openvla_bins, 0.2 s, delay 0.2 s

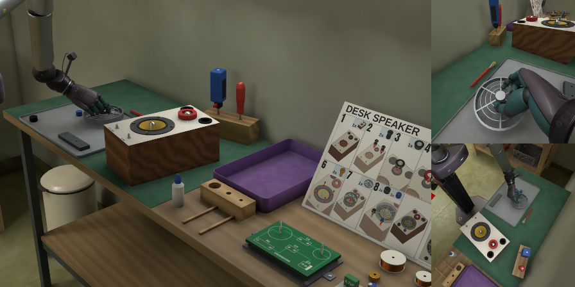R -398 -121 2047, 35 50 80, 82 25 -51, 23, tips 16 20 124, 16 73 126, 6 44 69, -10 40 61, -21 40 55. Base. Camera 821, 1 -90 -43

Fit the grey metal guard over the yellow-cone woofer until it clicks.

141 114 99 128 142 134 21 128 128 128 128 128 128 128 128 127 128 128 127 128 129 127 128 128 128
